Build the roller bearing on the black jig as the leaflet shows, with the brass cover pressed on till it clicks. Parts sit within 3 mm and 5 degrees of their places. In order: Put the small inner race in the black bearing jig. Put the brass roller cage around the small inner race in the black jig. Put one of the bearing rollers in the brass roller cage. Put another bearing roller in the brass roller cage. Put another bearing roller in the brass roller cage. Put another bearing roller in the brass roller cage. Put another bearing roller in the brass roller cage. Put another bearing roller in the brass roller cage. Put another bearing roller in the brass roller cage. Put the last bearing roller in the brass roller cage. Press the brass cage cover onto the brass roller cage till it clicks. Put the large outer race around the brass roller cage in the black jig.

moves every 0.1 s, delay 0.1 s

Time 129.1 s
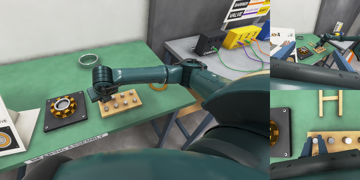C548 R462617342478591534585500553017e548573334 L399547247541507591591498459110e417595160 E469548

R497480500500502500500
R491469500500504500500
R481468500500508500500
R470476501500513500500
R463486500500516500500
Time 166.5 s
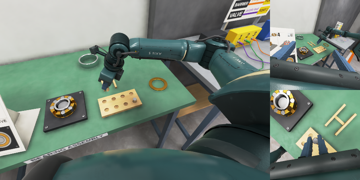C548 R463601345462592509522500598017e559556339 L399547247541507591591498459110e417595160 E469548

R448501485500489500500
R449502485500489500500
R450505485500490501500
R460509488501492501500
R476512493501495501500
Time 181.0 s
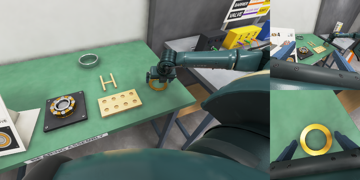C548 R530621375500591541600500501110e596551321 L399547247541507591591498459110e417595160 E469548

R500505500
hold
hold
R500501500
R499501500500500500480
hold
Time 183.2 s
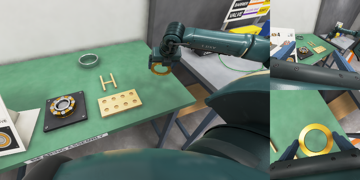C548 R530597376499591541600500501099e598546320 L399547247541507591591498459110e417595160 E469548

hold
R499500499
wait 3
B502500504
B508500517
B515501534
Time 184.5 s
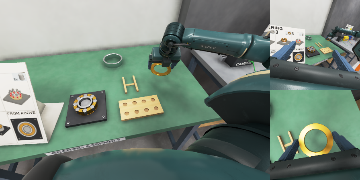C548 R530598375499591541600500502099e595546324 L399547247541507591591498459110e418595160 E468548

B521502548
B514501533
B506500515
hold
hold
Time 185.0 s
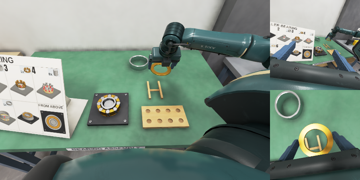C548 R530598375500591540600500501099e598546320 L399547247541507591591498459110e418595160 E469548

hold
hold
hold
hold
R493500495500498500500
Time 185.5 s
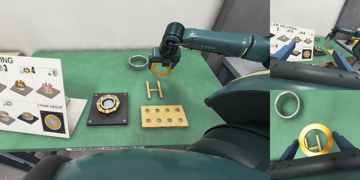C548 R530598375499591541600500501099e598546320 L399547247541507591591498459110e417595160 E469548

R485501490500496500500
R473502482500493500500
R463503476500490500500
R456504472500487500500
R455504470500487500500
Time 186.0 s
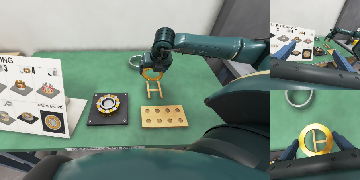C548 R517599367494591540599500514099e594549324 L399547247541507591591498459110e417595160 E469548

R455504470500487500500
R455504470500487500500e470512516
R455504470500487501500e467510515
R455505470500488501500e463511514
R455506469499488500500
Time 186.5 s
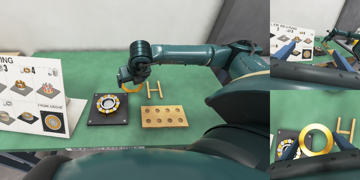C548 R492601351485591538593500538099e578556333 L399547247541507591591498459110e417595160 E469548

R455506470500487500500
R457508471500487500500
R462510473500489500500
R473512481500493501500
R486512490500496501500
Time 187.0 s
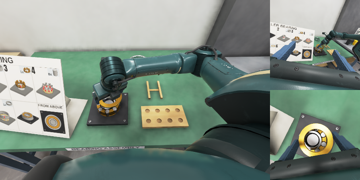C548 R470606335477591534582499557099e556563337 L399547247541507591591498459110e417595160 E469548

R495507496
hold
hold
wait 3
R501499500
hold
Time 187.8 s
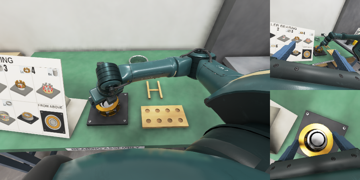C548 R467609334476591533581500559099e553565337 L399547247541507591591498459110e417595160 E469548

R501499500
hold
hold
R502503501
R503505503
R502505502
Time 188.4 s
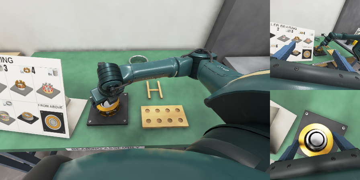C548 R468610334476591533581500559099e553565337 L399547247541507591591498459110e417595160 E469548

R501504500
R500505500
R500506500
R501506500
R501505500
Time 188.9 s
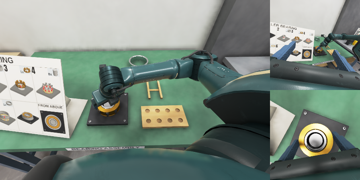C548 R468612335476591533581500559099e554566336 L399547247541507591591498459110e417595160 E469548

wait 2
R501503500
R501501500
R501499500
R501497500
R501496500
hold
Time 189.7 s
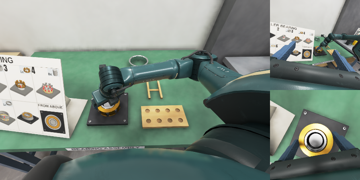C548 R469612335476591533581500559099e554566336 L399547247541507591591498459110e417595160 E469548

hold
hold
R500495499
R500495499
hold
hold
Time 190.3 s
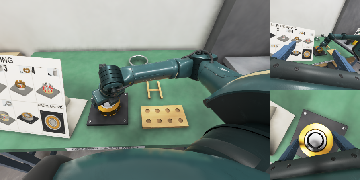C548 R469612334476591533581500559099e554566336 L399547247541507591591498459110e417595160 E469548

R500500500
R500503500500500500514
hold
hold
hold
R501500499
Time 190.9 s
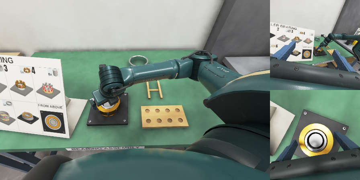C548 R468612335476591533581500559110e554566336 L399547247541507591591498459110e417595160 E469548

R501493499e499492503
R501483502e500489504
R505474513500502500500
R512470526501504500462
R517476540501505500500
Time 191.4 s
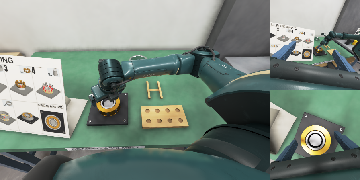C548 R469607335476591533581500559110e555562338 L399547247541507591591498459110e417595160 E469548

R520486548501506500500
R522493552501507501500
R523497552502507501500
R523499552502507501500
R523500552502507500500
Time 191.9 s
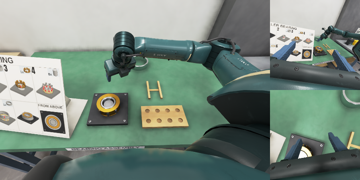C548 R480598362479590538588500548073e566556337 L399547247541507591591498459110e417595160 E469548

R522500552502507500500
R522500552502507501500
R523500551502507501500
R523501551502507501500
R522505551502507500500e494495503
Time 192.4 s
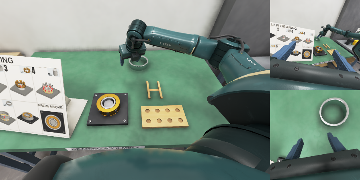C548 R492598390484589542593500536072e570555336 L399547247541507591591498459110e417595160 E469548

R521510550502507500500e489498504
R519518545502507500500
R516526538502505500500
R510527523501503500500
R504522509
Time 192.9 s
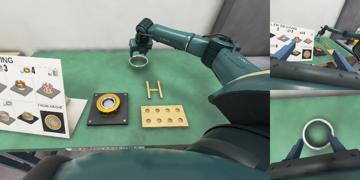C548 R503606415488588546597500525072e564556338 L399547247541507591591498459110e417595160 E469548

R500512502
R499504500501500500500
hold
hold
hold
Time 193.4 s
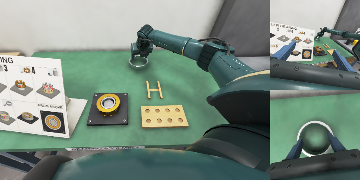C548 R504611418489588547597500523072e562558338 L399547247541507591591498459110e417595160 E469548

hold
R499502500
R498505501
R498506502
R498505502
R499505502
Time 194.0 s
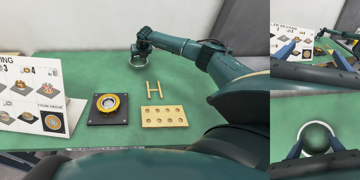C548 R504613419489588547597500523072e561559338 L399547247541507591591498459110e417595160 E469548

R499506501
R500506500
R500505500
R500503500
hold
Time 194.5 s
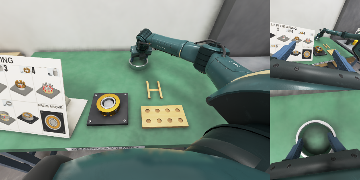C548 R503616419489588547597500523072e560560338 L399547247541507591591498459110e417595160 E469548

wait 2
R501500500500500500514
hold
R500500500
hold
R500496500
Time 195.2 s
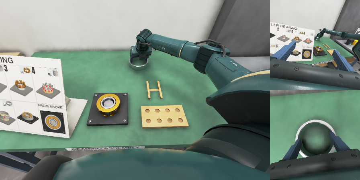C548 R503616419489588547597500523083e560560338 L399547247541507591591498459110e417595160 E469548

R500489500
R499475499
R497457496
R493452486501498501500
R488459473501495501500
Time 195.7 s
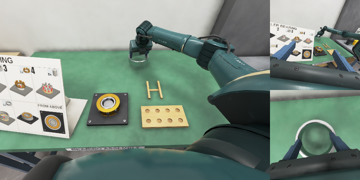C548 R503605417489588546597500524083e562557338 L399547247541507591591498459110e417595160 E469548

R483470462500493500500
R481478456500492500500
R479486452501492501500
R479492450501492501500
R479495450500492500500
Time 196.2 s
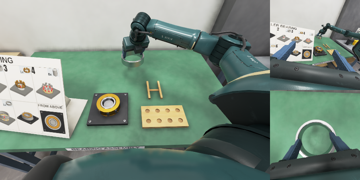C548 R494594395482588545593500536083e570553336 L399547247541507591591498459110e417595160 E469548

R479496450500492500500
R478497449500491501500
R479498449500491501500e497499501
R479498450500492500500
R478497450500492500500
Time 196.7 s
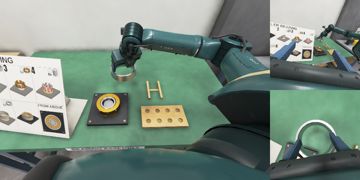C548 R483594368476588542587500550083e571554336 L399547247541507591591498459110e417595160 E469548

R479499449500491501500
R479501449500491501500
R480504451500492500500
R481508454500492500500
R486512463500494500500
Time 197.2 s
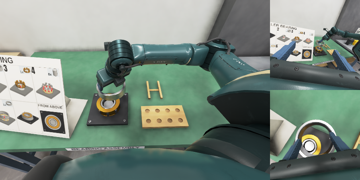C548 R472596342470588538578500563083e562557338 L399547247541507591591498459110e417595160 E469548

R492513479500497500500
R497509492
R500503497500499501500
R501499499
hold
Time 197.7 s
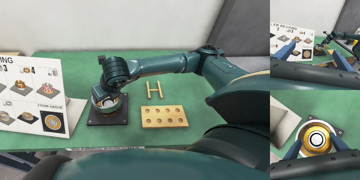C548 R469601334468588536575500566083e557562337 L399547247541507591591498459110e417595160 E469548

R500497500500500500500
hold
R500501499
R500507499
R500512499
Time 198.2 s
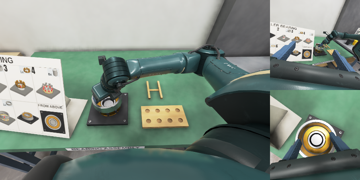C548 R469603334468588536575500566083e558562337 L399547247541507591591498459110e417595160 E469548

R500513499
R501513498
R500511499e502502499
R501507499
hold
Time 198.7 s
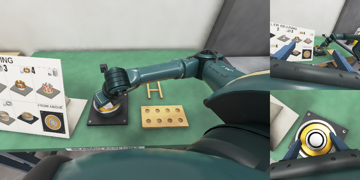C548 R469610334468588536575500566083e558565336 L399547247541507591591498459110e417595160 E469548

hold
R500497500500500500492
hold
hold
R501502499
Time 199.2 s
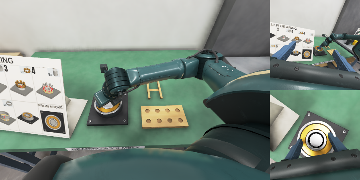C548 R468610334468587536575500566075e558565336 L399547247541507591591498459110e417595160 E469548

hold
R501497500
R500490500500500500535
R502478498
R505467493
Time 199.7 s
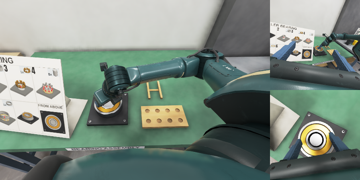C548 R469607334468588536575500566085e558564336 L399547247541507591591498459110e417595160 E469548

R510462488
R514463483
R514471484
R510482489
R506491494
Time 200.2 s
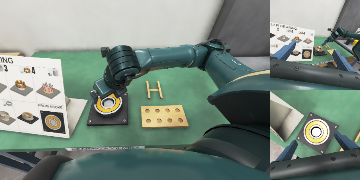C548 R475589327468587536575500566110e559557338 L399547247541507591591498459110e417595160 E469548

hold
R500499500
hold
hold
hold
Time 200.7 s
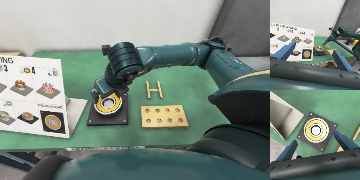C548 R476588326468588536575500566110e559556339 L399547247541507591591498459110e417595160 E469548

hold
hold
hold
hold
hold
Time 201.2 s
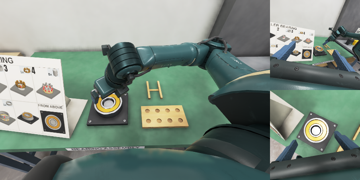C548 R476588326468588536575500566110e559556339 L399547247541507591591498459110e417595160 E469548

done
